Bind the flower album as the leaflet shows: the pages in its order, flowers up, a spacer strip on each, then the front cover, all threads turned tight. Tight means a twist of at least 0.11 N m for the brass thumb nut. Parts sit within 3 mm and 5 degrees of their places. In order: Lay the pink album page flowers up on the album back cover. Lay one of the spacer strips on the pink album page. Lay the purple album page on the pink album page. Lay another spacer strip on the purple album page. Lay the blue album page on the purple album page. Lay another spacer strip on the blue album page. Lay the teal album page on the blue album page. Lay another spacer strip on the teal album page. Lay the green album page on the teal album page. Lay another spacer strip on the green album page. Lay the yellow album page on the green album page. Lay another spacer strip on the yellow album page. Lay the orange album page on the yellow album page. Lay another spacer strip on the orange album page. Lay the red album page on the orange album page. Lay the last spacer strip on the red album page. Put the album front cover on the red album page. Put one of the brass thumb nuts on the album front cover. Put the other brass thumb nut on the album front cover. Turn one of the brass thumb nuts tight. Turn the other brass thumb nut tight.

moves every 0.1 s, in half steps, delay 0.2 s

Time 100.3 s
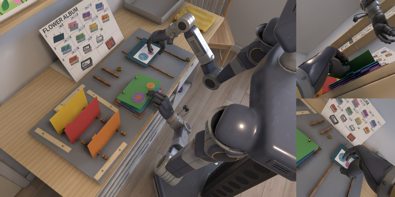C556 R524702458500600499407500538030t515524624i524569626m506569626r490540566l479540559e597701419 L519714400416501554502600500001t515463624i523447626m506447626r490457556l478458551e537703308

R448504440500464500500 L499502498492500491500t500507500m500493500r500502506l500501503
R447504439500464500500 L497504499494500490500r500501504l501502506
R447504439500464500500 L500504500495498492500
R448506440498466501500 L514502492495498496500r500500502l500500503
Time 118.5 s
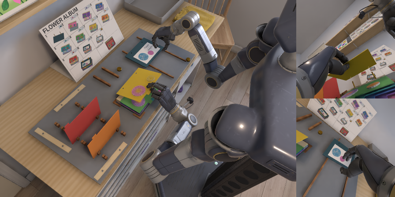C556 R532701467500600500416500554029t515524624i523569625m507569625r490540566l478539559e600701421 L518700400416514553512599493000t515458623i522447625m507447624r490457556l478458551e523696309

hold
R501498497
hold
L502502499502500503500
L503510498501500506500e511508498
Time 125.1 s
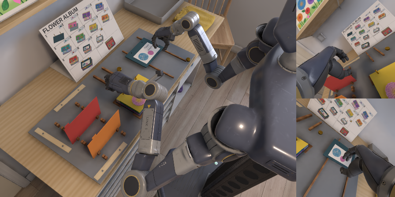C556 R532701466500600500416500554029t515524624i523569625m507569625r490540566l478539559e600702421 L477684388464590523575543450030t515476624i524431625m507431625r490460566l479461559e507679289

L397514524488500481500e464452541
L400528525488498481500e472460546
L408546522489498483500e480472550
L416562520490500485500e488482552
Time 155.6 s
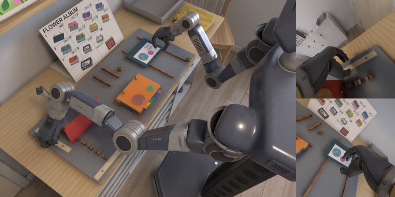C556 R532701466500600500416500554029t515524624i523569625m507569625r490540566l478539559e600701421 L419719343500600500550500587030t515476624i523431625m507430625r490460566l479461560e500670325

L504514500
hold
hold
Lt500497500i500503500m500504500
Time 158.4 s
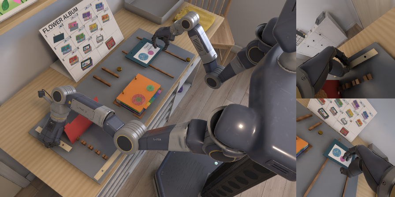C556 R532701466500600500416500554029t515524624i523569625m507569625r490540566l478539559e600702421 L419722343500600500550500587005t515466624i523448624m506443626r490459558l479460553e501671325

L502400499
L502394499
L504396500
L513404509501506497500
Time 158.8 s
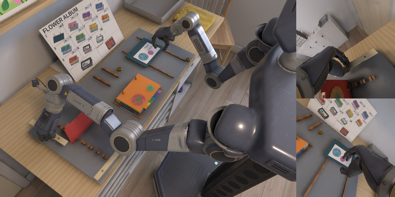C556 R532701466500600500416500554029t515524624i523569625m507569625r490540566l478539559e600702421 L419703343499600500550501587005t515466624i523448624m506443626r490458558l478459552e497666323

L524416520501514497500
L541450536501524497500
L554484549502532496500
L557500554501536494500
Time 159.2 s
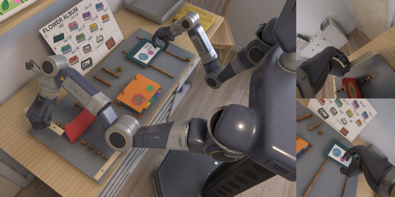C556 R532701466500600500416500554029t515524624i523569625m507569625r490540566l478539559e600702421 L421682345500600500554500584005t515466624i523448624m506443626r490458558l478459552e495659323

L559500553500538496500e512526500
L559500553501536494500e512522500
L558500551501536494500e512520504
L557500554501536494500e513518509
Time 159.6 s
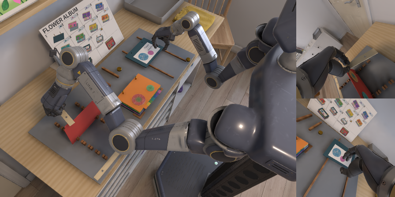C556 R532701466500600500416500554029t515524624i523569625m507569625r490540566l478539559e600702421 L433680357503600500575498567005t515466624i523448624m506443626r490458558l478459552e497666323

L557500554501536494500e512514511
L557498554501536494500e510512513
L559500553501536494500
L557500554502536496500
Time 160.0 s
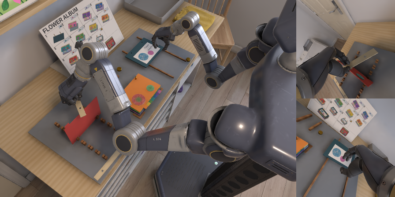C556 R532701466500600500416500554029t515524624i523569625m507569625r490540566l478539559e600701421 L446680369507600499590494544005t515466624i523448624m506443626r490458558l478459552e500670324

L556498552502536496500
L558498551501536494500
L556500552501536494500
L557508554501536494500
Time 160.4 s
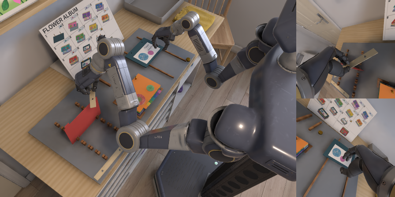C556 R532701466500600500416500554029t515524624i523569625m507569625r490540566l478539559e600702421 L459680381510600498598491517005t515466624i523448624m506443626r490458558l478459552e503673327

L559518553501536494500e512508511
L558530551502536496500
L556544552502536496500
L556560552501536494500
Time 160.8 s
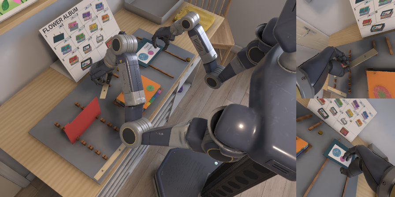C556 R532701467500600500416500554029t515524624i523569625m507569625r490540566l478539559e600701421 L471682393512599495599487489005t515466624i523448624m506443626r490458558l478459552e505675331

L554568549502534496500
L549568545502530496500
L544560541502528496500
L534544528501522497500
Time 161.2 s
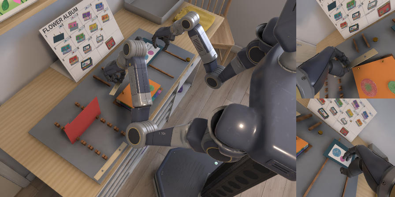C556 R532701467500600500416500554029t515524624i523569625m507569625r490540566l478539559e601701421 L483695405514599492591484463005t515466624i523448624m506443626r490458558l478459552e511681332

L523530518502514499500
L513514509
hold
hold
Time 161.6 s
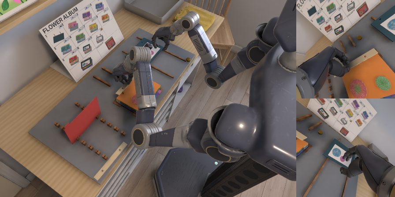C556 R532701467500600500416500554029t515524624i523569625m507569625r490540566l478539559e601701421 L491706412514598490583483448005t515466624i523448624m506443626r490458558l478459552e515685333

hold
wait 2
L498500497
hold
hold
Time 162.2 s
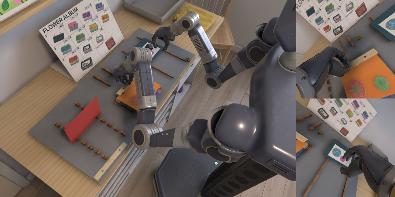C556 R532701467500600500416500554029t515524624i523569625m507569625r490540566l478539559e601701421 L491706412514599491583483447005t515466624i523448624m506443626r490458558l478459552e515685332

hold
L502502496504500502500
L502508496505500504500
L502510496505500504500
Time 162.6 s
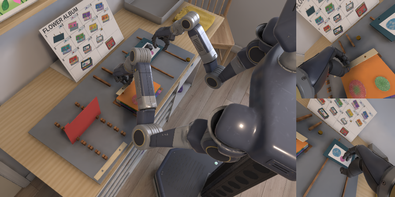C556 R532701467500600500416500554029t515524624i523569625m507569625r490540566l478539559e601701421 L491706412514599491583483447005t515466624i523448624m506443626r490458558l478459552e515685332

L503510498508500505500
L502508499
L501506497
L501504497
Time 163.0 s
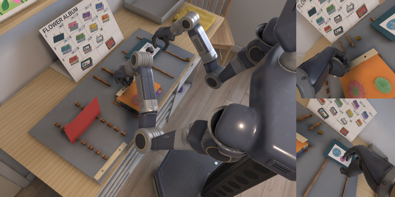C556 R532701467500600500416500554029t515524624i523569625m507569625r490540566l478539559e601701421 L491708412511599495584488447005t515466624i523448624m506443626r490458558l478459552e517688329

hold
L503502498
hold
L502500496
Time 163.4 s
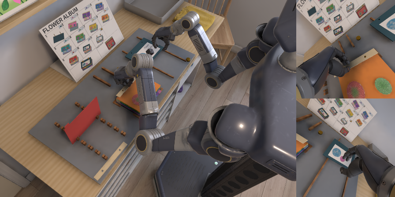C556 R532701467500600500416500554029t515524624i523569625m507569625r490540566l478539559e600701421 L491710412511599496584488447005t515466624i523448624m506443626r490458558l478459552e518689329

L502500496
L503502498
L502504499
L502504499
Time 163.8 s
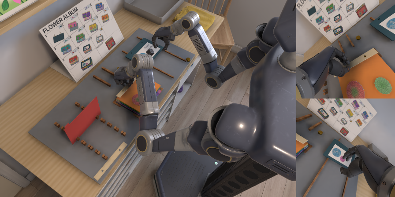C556 R532701467500600500416500554029t515524624i523569625m507569625r490540566l478539559e601701421 L491710412511599496584489447005t515465624i523448624m506443626r490458558l478459552e518689328

L499504498
hold
hold
hold
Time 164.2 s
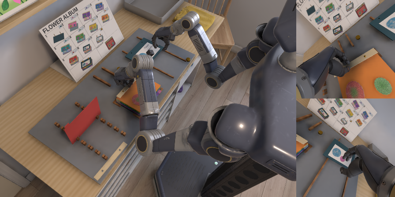C556 R532701467500600500416500554029t515524624i523569625m507569625r490540566l478539559e601701421 L491711412511599496584488447005t515465624i523448624m506443626r490458558l478459552e519689328

L503502498502500503500e497502492
L503506498505500508500
L504508495507500512500
L504508495507500512500
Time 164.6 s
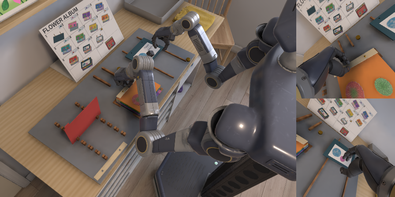C556 R532701467500600500416500554029t515524624i523569625m507569625r490540566l478539559e600701421 L491712412509600497584491447005t515465624i523448624m506443626r490458558l478459552e518689328

L505510497506500510500
L503508498505500508500r500499500
L502504499506502506500t500498499i501496501m500501498r500500502l501500501
Lt500505500i501488502m500494499r501502503l501501504
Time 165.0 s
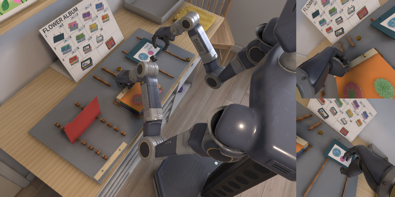C556 R532701466500600500416500554029t515524624i523569625m507569625r490540566l478539559e600701421 L492714412501600502584500446005t515465624i523448624m506443626r490458558l478459552e521693324

L501498497500500500500t500510500i501484501m500489499r500502506l501502506
Lt500510501i500487500m500489500r500500504
Li500493500r500500504l500501504
Ll500500502
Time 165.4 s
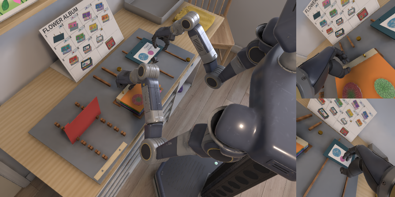C556 R532701467500600500416500554029t515524624i523569625m507569625r490540566l478539559e600701421 L491715412499600503584502446022t515472624i524435625m506435625r490460563l479461557e523694323

Lr500500502
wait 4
L502496499t500495500i500504500m500504500
L502484499t500494500i500505500
L501466497t500494500i500505500m500505500
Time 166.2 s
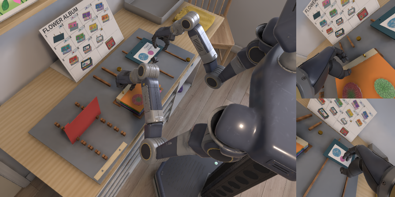C556 R532701467500600500416500554029t515524624i523569625m507569625r490540566l478539559e600701421 L491714412499600503584502446030t515476625i524431625m506430625r490460566l479461560e523694323

L495444489t500499500i500501500m501500500
L487428480t501495498i500502499m500502499r500500499l500500499
L474418466t500499500i500502500m500503500r500500501l501500500
L465416456t500497500m500502500r500501500l500500499e460468497
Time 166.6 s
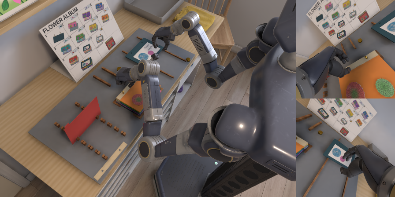C556 R532701467500600500416500554029t515524624i523569625m507569625r490540566l478539559e600701421 L491707411499600503584502446020t515470625i524436625m506435625r490460566l479461560e520692324

L457422447497500499500t500495499i499502500m500502500r500500497l500500498
L449434437t500501500i500499500m500499500r499500500l500500501
L445452431i501500500m500500501r500500501l500500501
L441470424i501500500r500500502
